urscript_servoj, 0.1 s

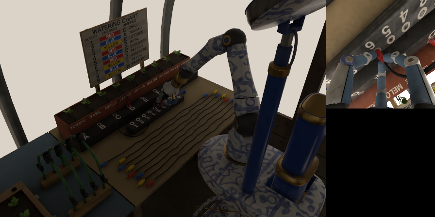R joints 38 35 30 113 23 11 -64, 594 -51 65, 49 22 -84, 76 36 54, 13, tips 0 -18 147, 10 9 142, -8 8 142. Torso joints 489. Base. Camera -322 887 1037, 55 -57 -62, -73 -69 -1
servoj([0.6700, 0.6107, 0.5173, 1.9701, 0.3963, 0.1981, -1.1106])
rq_move(232)
set_thumb([0.000, -0.018, 0.147])
set_index([0.010, 0.009, 0.142])
set_middle([-0.008, 0.008, 0.142])
set_torso([0.489])
set_base([0.000, 0.000, 0.0000])

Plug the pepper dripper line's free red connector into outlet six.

servoj([0.6417, 0.6302, 0.4951, 1.9563, 0.3914, 0.1977, -1.0998])
rq_move(255)
set_index([0.004, 0.003, 0.140])
set_middle([-0.003, 0.003, 0.140])
set_torso([0.488])
set_base([0.000, 0.000, 0.0003])
